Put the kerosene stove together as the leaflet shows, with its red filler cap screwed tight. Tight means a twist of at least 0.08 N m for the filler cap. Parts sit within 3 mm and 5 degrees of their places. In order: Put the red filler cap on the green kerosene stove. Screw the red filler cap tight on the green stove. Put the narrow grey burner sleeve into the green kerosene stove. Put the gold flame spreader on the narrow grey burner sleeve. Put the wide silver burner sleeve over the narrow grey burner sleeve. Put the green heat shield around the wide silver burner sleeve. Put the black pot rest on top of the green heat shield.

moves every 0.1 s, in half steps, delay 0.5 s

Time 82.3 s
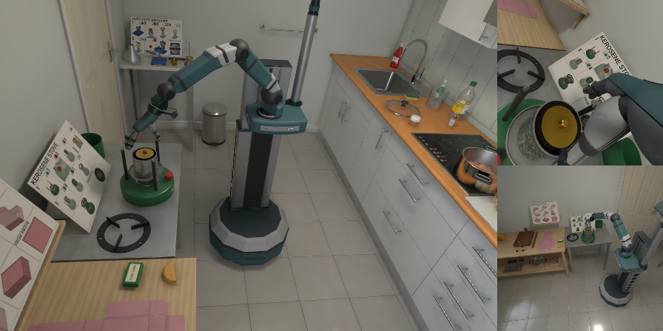C538 R416705538500600501419501441096t512486622i522618619m504620623e505623606

R500482500
R500478500
R500478500
R500486500
hold
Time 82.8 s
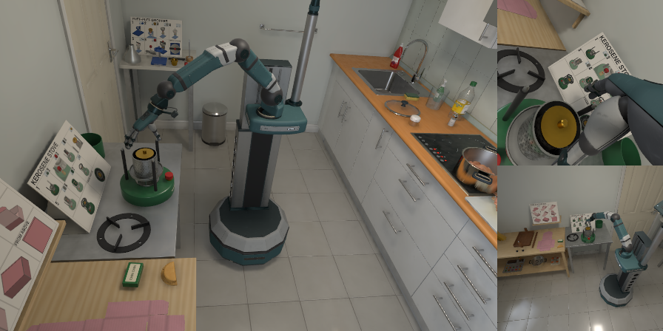C538 R416705538500600501419501441096t512486622i522620617m504620623e505623606

hold
hold
B502500495
B506500487
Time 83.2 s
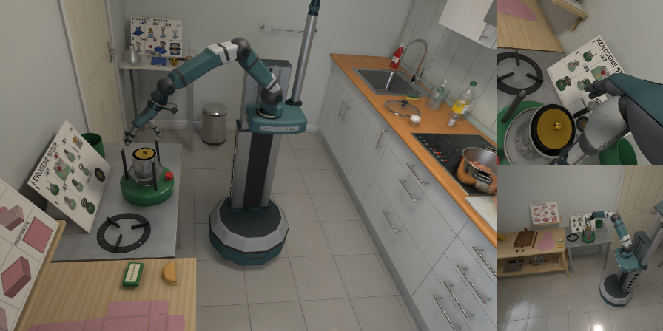C538 R416701538500600501419501441096t512486622i522620617m504620623e506622607

B511500478
R500500500 B516500470
R498500501 B520499461
B523499452
R498502501500500500500 B526499447
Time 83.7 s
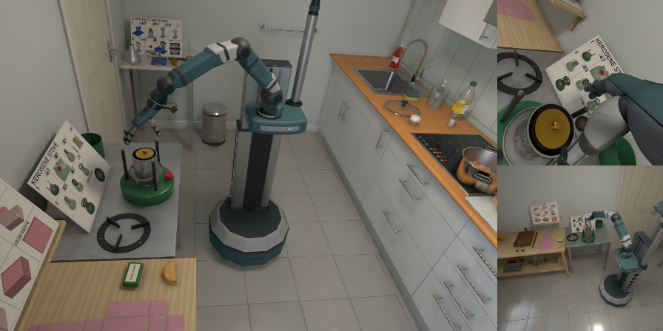C538 R415700539500600501419501442096t512486622i522620617m504620623e506622607

B530498441
B533498434
B535498430
B537497426
